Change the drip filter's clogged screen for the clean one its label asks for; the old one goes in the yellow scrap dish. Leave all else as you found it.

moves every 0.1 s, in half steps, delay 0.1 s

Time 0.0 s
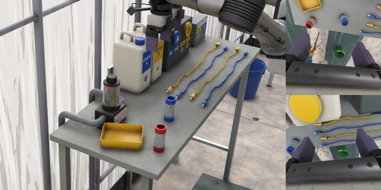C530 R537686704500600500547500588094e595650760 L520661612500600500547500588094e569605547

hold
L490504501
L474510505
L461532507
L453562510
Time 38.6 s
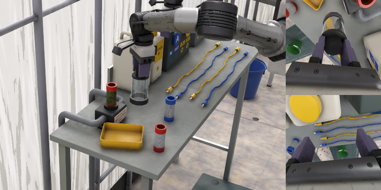C530 R536686704500600500547500588094e595650760 L508692614500600500466500594037e554617553

L515556504500540500500
L511556505500540500500
L508554503500542500500
L504548501500542500500
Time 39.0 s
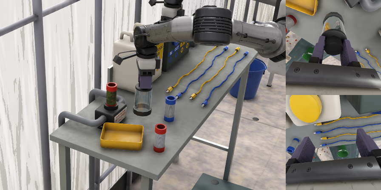C530 R537686704500600500547500588094e595650760 L511705615500600500499500600037e551622554

L502540500502540500500
L500530500500538500500
L500522500500534500500
L498514500500522500500
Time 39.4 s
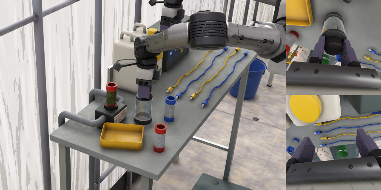C530 R537686704500600500547500588094e595650760 L511712615500600500526500596037e549625555

L500510500500508500519
L500504500
hold
hold
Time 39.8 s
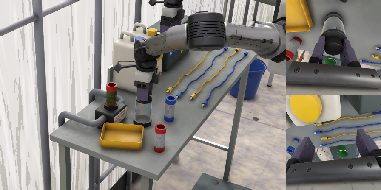C530 R536686704500600500547500588094e595650760 L511713615500600500530500595041e549625556

hold
hold
hold
hold
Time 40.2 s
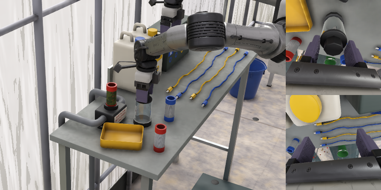C530 R537686704500600500547500588094e595650760 L511713615500600500530500595056e549625556

L500484500
L498464500
L484442502
L466432502
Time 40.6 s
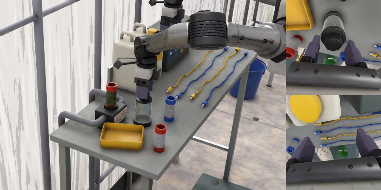C530 R537686704500600500547500588094e595650760 L509704615500600500530500595056e550623555

L436442506
L412462507
L398486509
L400498509
